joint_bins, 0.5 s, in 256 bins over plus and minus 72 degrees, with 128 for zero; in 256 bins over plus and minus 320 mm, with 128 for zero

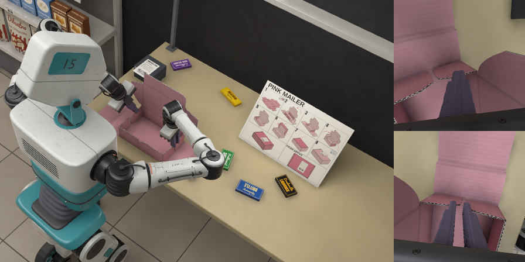R joints 84 37 -95 106 -106 79 -23, 476 -137 78, 18 2 -98, -98 -7 -18, 13. L joints 105 33 -124 117 -122 54 10, 492 110 80, 45 -11 -88, 89 7 45, 0. Torso joints 370. Base. Camera -507 -813 1635, 55 32 -77, 62 -78 11

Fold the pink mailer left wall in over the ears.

126 127 127 125 127 126 126 28 138 132 129 131 144 129 109 0 128 128 128 128
